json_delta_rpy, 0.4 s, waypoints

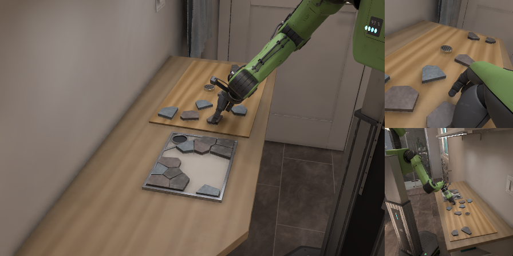R 205 -466 36, 27 -30 -91, -74 -67 0, 41, tips 15 8 124, 15 85 126, 6 44 74, -10 40 66. Base. Camera 956 487 732, -48 -70 -53, -83 56 1

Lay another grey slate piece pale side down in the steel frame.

{"arm": {"position": {"x": 0.9, "y": 0.8, "z": -12.1}, "rotation": {"roll": -0.2, "pitch": 0.0, "yaw": 0.1}, "thumb": {"thumb_x": 0.1, "thumb_y": -0.6, "thumb_z": 0.0}, "index": {"index_x": 0.0, "index_y": 0.2, "index_z": 0.0}, "middle": {"middle_x": 0.0, "middle_y": -0.1, "middle_z": -0.1}, "ring": {"ring_x": 0.0, "ring_y": 0.0, "ring_z": 0.1}}}
